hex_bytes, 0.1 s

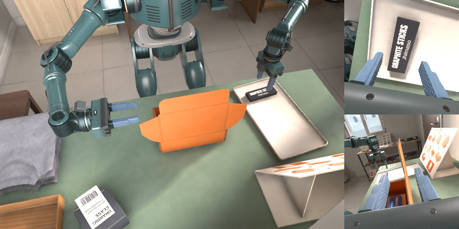R -143 616 503, 98 0 17, 17 0 -98, 44. L 336 791 785, 1 100 0, 32 0 -95, 63. Base. Camera 1617, -4 78 62, 100 5 0

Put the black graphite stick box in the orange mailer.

8008008008008008009987FC8008C08008008006D6800800800
